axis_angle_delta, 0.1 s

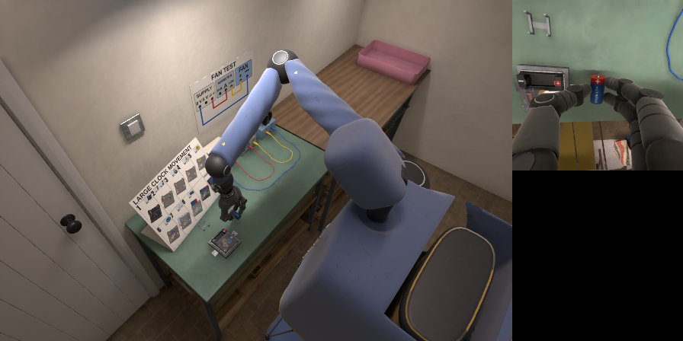R 580 -45 83, -1 -14 -99, 8 -99 14, 20, tips 0 -22 176, 15 20 178, -15 20 178. Base. Camera 2 434 1233, 44 -48 -76, -74 -68 -1

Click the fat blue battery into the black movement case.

position: 0.0 1.1 0.7; rotation: 0.05 0.12 -0.99 9.1; gripper: 0.5; thumb: 0.0 0.7 -0.2; index: 0.0 -0.4 -0.1; middle: 0.0 -0.5 -0.2
base: 0.0 0.0 0.0
